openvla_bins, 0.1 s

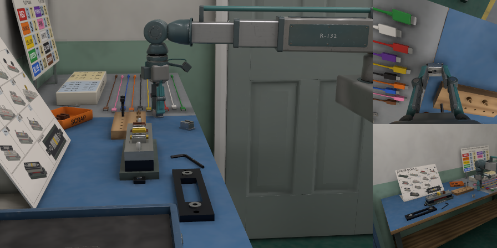R -86 -50 1519, 0 97 26, 38 24 -90, 30. Base. Camera 1217, 0 -97 -25

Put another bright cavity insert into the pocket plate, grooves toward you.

128 116 123 128 130 128 1 128 128 128
